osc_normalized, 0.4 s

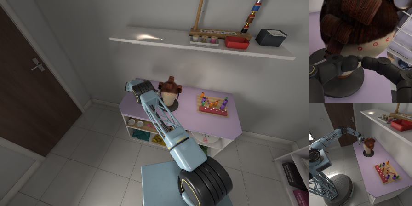R 825 32 171, -25 -96 -15, -90 17 40, 4, tips 0 -16 158, 30 106 172, 0 11 161, -30 106 172. Base. Camera 18 191 938, 66 -10 -74, -15 -99 0

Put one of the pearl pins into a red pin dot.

[-0.009, -0.062, 0.006, 0.000, 0.000, 0.000, 1.00, 0.000, 0.000, 0.000, 0.000, 0.000, 0.000, 0.000, 0.000, 0.000, 0.000, 0.000, 0.000, 0.000, 0.000, 0.000]
